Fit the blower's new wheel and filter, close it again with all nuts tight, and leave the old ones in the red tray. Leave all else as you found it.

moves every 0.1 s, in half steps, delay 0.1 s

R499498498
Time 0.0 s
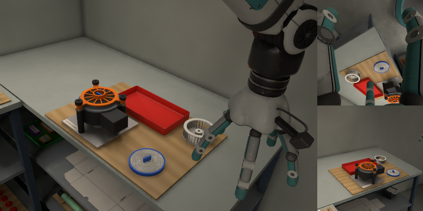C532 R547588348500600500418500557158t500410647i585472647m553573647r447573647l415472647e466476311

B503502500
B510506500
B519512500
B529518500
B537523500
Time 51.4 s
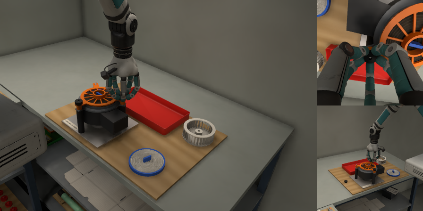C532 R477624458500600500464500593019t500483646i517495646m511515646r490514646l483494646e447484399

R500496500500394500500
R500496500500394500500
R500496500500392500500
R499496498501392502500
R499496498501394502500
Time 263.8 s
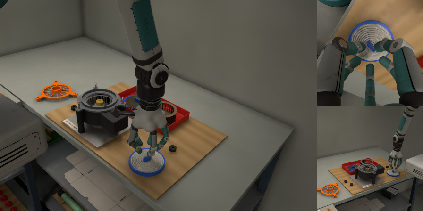C532 R501641414500600500580500559038t500473646i525491646m516522647r485522646l475492647e468486385

R499504498
R499524498500502500500
R500546497
R500552497500504500500
R498544497500504500500
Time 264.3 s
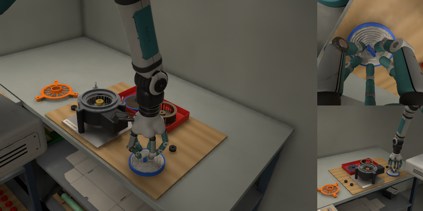C532 R500648413500600500581500558038t500473646i525491646m516522647r485522646l475492647e470490387

R498524497
hold
hold
Rt500501500i499501500m499499500r500499500l502500500
Rt500505500i496502500m497496500r502496500l505501500
hold
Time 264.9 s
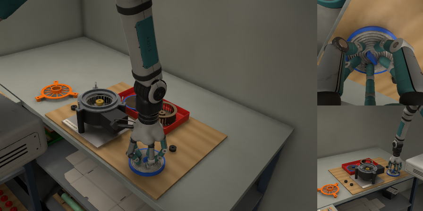C532 R500653413500600500582500557037t500473646i525492646m516521647r485521646l475492647e473495389

Rt500505500i496501500m497496500r503496500l505502500
Rt500505500i496501500m497496500r503496500l505502500
Rt500505500i496501500m497496500r503496500l505502500
Rt500505500i496501500m497496500r503496500l505502500
Rt500505500i496502500m497495500r503496500l505502500
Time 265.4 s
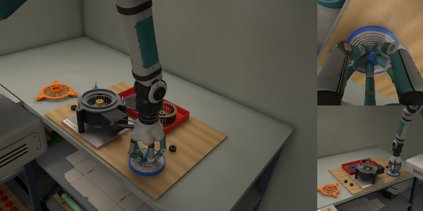C532 R500653413500600500582500557022t500482647i519494646m511515647r489515647l483494647e473495389

Rt500505500i496502500m496495500r503496500l506502500
Rt500503500i495502500m496495500r502498500l506502500
Rt500499500i495501500m499500499r500500499l506502499
Ri495501500l506502499
Ri495501500l505502501
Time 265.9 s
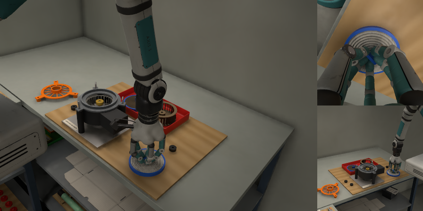C532 R500653413500600500582500557015t500485647i513496647m509512648r490513647l489497647e473495389

Ri495502500l501500499
Rt500502499i498501499m497498499r501499500l503501498
Rt500506497i492502495m494493496r505495497l509503494
Rt500510495i487504491m491488492r508490493l515504491
Rt500510494i485505489m490487490r509488491l518505488
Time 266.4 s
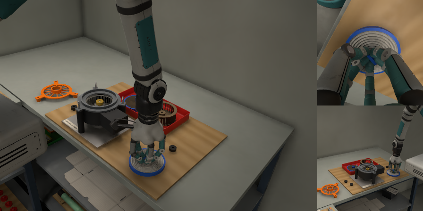C532 R500653413500600500582500557014t500486646i510497647m509512647r490512646l491498647e473495389

Rt500509495r509489492
Ri486504491m490489492
R499496498r508491494l516504490
R499484498m490490492
R499466498
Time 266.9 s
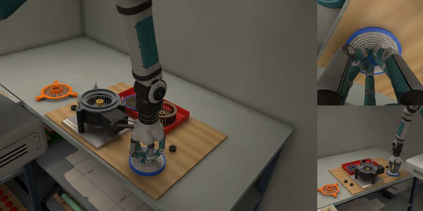C532 R500653413500600500582500557010t500488645i509498646m509510646r491510645l493498647e473495389

R498440501500502500500
R494418505
R485400514500504500500
R475392524500506500500
R462396536501506502500i486503491m489490492r508491493l517503489
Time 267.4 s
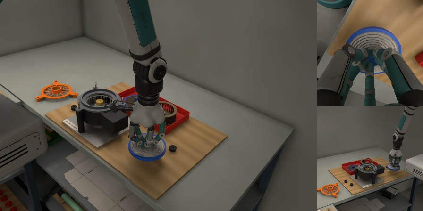C532 R498633416500600500583500555010t500488645i509498646m509510646r491510645l493498647e460478381

R451410547501506502500
R439434562500506500500
R429454572498506501500
R422474579
R419488584501504502500
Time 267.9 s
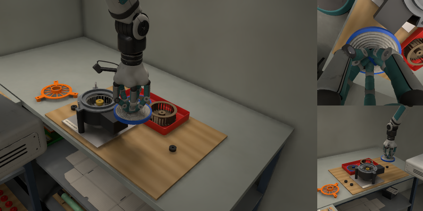C532 R482614432500600499586500550010t500488645i509497646m509510646r491510645l493498647e445471381

R415498587501506502500
R416498584501506502500
R424500575501506502500
R436502564503506500500
R452506549503504500500
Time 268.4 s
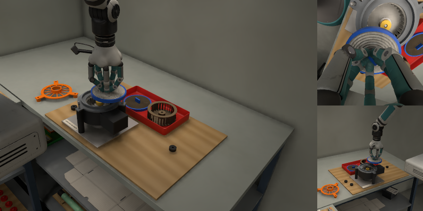C532 R462613453500600499589500546010t500488645i509497646m509510646r491510645l493498647e437474390

R467508535501504502500
R482506516
R495500504
hold
hold
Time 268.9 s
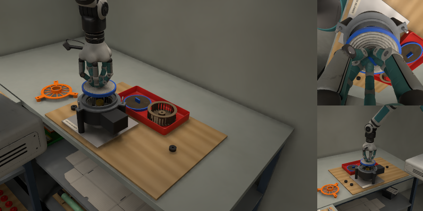C532 R454615461500600500590500544010t500488645i509497646m509510646r491510645l493498647e434477395

R499512496i486502492m488491492r509492494l518502489
R499524496
R500530497
R502524496
R501514494
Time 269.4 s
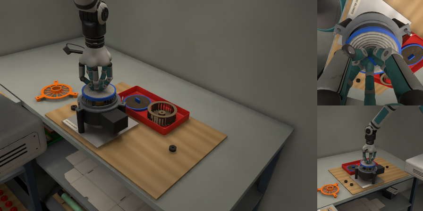C532 R454620461500600500590501544010t500488645i509497646m509510646r492510645l493498647e435480398

hold
hold
hold
R500498497
R500502497
R500508497
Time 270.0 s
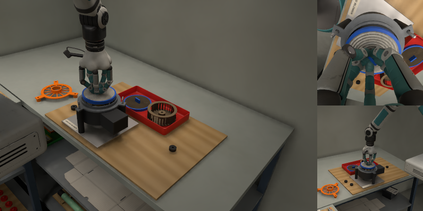C532 R454622461500600500590500544010t500488645i509497646m509510646r492510645l493498647e435480399

R500508497
R500506497
R500504497
R500504497
R500504497
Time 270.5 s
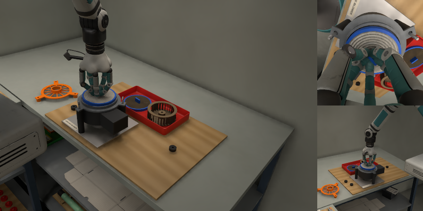C532 R454624461500600500590500544010t500488645i509497646m509510646r492510645l493498647e436481400

R500504497
R502506499t501508496i486501492r509493493l519502488
R502508499
hold
R500500497
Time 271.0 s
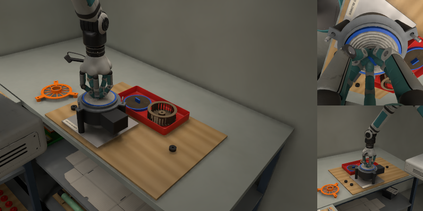C532 R454626461500600500590500544010t500487646i509497646m509510646r492510645l493498647e436482401

R499500496
hold
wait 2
Rt500504498i493501496m493496496r505497497l510501494
R500500497500498500500t500500501i499500500m500499500r500499500l501500500
Rt500499500i501500500m500501500r500501500l499500500
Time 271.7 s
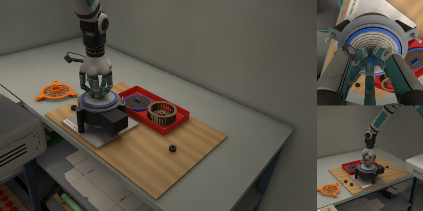C532 R454626461500600500590500544011t500487646i510497646m509510646r491510645l493498647e436482401

Rm500501500r500501500
Rt500499499i501500499m500501499r500501499l499499499
Ri501499499
Rt500495500i505498500m502504500r498503500l495498500
R500496497t500491500i512496500m504509500r495508501l487495500
R500478497t500489500i516495500m507513500r493511501l479493499
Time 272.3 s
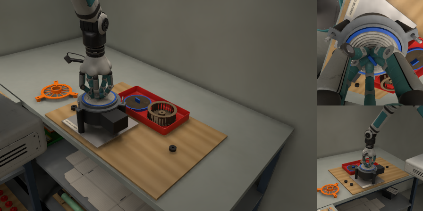C532 R454626461500600500589500545016t500484646i512496646m511512646r490513645l490497646e436483401

R499462498t500488500i514495500m507512500r492512501l482494500
R492456506502502499500t500488501i511496501m507510501r492511501l487496501
R481462515t500489501i510497501m506508501r493510501l490497501
R464472532500500500500
R449484549t500497500m502502500r498503500
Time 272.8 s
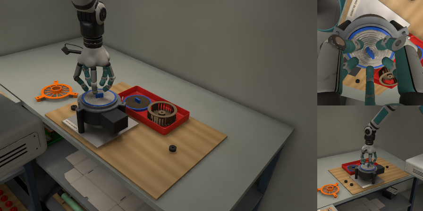C532 R452618463500600500590500544053t500466647i531490647m520528647r479528647l468490646e434479398

R434492562r501500500
R423496571r501499500
R418498574
R420500576
R421508575
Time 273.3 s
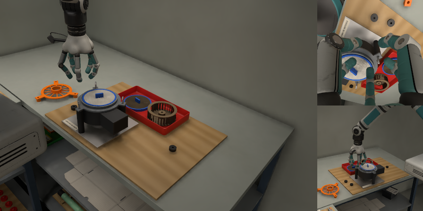C532 R431616483500600499590500544058t500463647i535489647m522530647r478530647l464489646e423487408

R423522574
R426542568
R433558564
R436568558
R441570555
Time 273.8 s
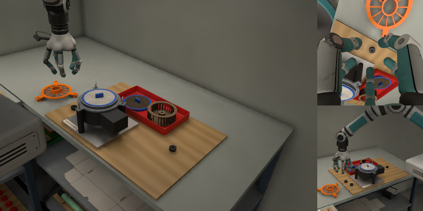C532 R411627502500600499590500544058t500463647i535489647m522530647r478530647l464489646e414507421

R448564547503502500500
R456554541
R466542531
R476530521
R487514510
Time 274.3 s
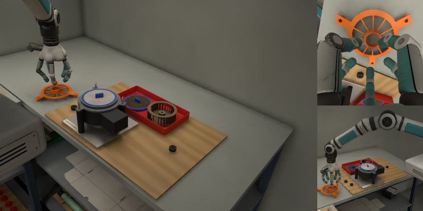C532 R399642513501600499590500543058t500463647i535489647m522530647r478530647l464489646e409525427

hold
hold
hold
R500522497
R500544497
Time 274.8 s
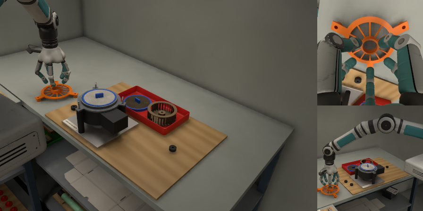C532 R398644515500600500590500543058t500463647i535489647m522530647r478530647l464489646e408529428

R500550497
R499536498
R499520496
hold
hold
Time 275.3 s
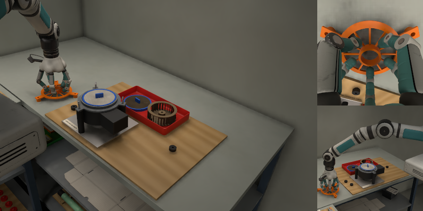C532 R398654515500600500590500543058t500463647i535489647m522530647r478530647l464489646e408536429

hold
Rt500502500i498500500m499499500r501498500l501500500
Rt500505500i495501500m497496500r503495500l505501500
Rt500509500i492503500m495493500r505493500l508503500
R500498497i490503500m494492500l510503500
Rt500505500i495502500m497496500r504496500l505502500
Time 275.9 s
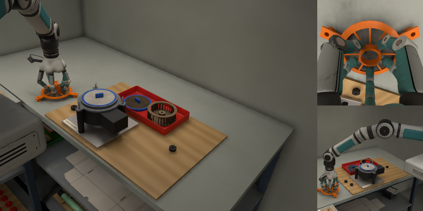C532 R398654515500600500590500543043t500471647i528491647m518524647r482524647l471491647e408536429

Rt500504500i496501500m497496500r503496500l505502500
Rt500504498i496501498m497497498r503496498l504501498
Rt500508496i489504495m493491495r507490495l511504495
Rt500513494i482506491m489486491r511485491l517505491
Rt500513494m489486491r511485491l517506491
R500494497
R500482497
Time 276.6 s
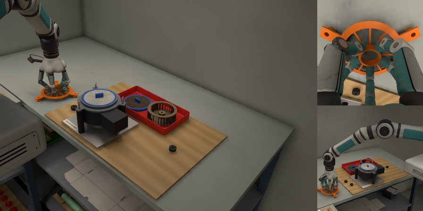C532 R398654515500600500590500543038t500473646i525492646m516521646r484522646l474492646e408536429

R502466496
R505440494m490486492
R512420489
R523404477
R535400463
